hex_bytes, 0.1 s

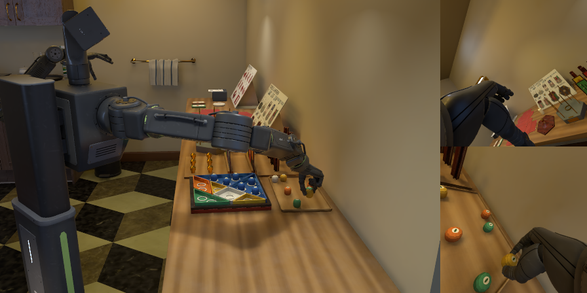R 294 545 1197, 5 100 2, 91 -5 42, 12, tips 13 21 104, 12 55 105, 5 37 56, -8 33 50, -18 33 45. L -510 208 1728, 57 76 30, -67 64 -36, 81, tips 13 10 103, 18 -89 104, 3 -90 105, -11 -90 102, -24 -88 86. Base. Camera 606, 0 31 95, 100 0 0

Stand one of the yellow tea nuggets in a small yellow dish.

8786F97E37FF7FB859FFF8008008008008008008018017F080180C7F2800800800800800800800800800000800800800800800800800800800800800800800800800800800800
